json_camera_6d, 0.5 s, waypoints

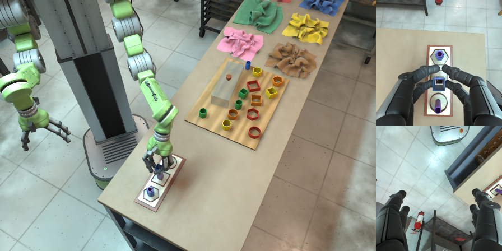R -509 52 1156, 6 66 75, 98 -20 10, 126, tips 18 -74 147, 18 74 147, -18 74 147, -18 -74 147. L -123 170 1246, -18 84 51, -89 -35 28, 3, tips 18 12 143, 18 -7 142, -18 -19 146, -18 18 146. Base. Camera 1237, -2 -58 -82
{"right": {"position": [-0.509, 0.052, 1.156], "rotation": [-0.213, -0.726, 0.654, 0.975, -0.198, 0.097], "gripper": 0.126, "thumb": [0.018, -0.074, 0.147], "index": [0.018, 0.074, 0.147], "middle": [-0.018, 0.074, 0.147], "ring": [-0.018, -0.074, 0.147]}, "left": {"position": [-0.123, 0.170, 1.246], "rotation": [-0.414, 0.406, -0.815, -0.893, -0.353, 0.277], "gripper": 0.003, "thumb": [0.018, 0.012, 0.143], "index": [0.018, -0.007, 0.142], "middle": [-0.018, -0.019, 0.146], "ring": [-0.018, 0.018, 0.146]}, "base": [0.000, 0.000, 0.000]}

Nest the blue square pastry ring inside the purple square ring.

{"right": {"position": [-0.509, 0.052, 1.156], "rotation": [-0.213, -0.726, 0.654, 0.975, -0.198, 0.097], "gripper": 0.126, "thumb": [0.018, -0.074, 0.147], "index": [0.018, 0.074, 0.147], "middle": [-0.018, 0.074, 0.147], "ring": [-0.018, -0.074, 0.147]}, "left": {"position": [-0.124, 0.174, 1.253], "rotation": [-0.413, 0.407, -0.815, -0.894, -0.353, 0.277], "gripper": 0.003, "thumb": [0.018, 0.012, 0.143], "index": [0.018, -0.007, 0.142], "middle": [-0.018, -0.007, 0.142], "ring": [-0.018, 0.007, 0.142]}, "base": [0.000, 0.000, 0.000]}
